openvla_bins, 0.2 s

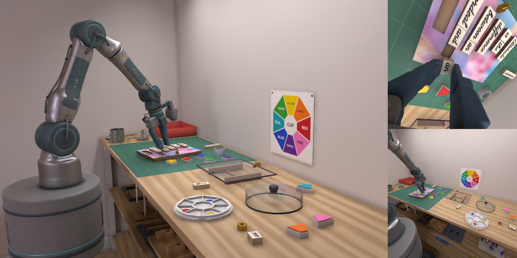R -133 69 1689, 27 92 30, 69 -40 60, 23. Base. Camera 414, -3 -99 -16

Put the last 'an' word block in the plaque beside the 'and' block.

123 132 136 135 152 134 38 128 128 128
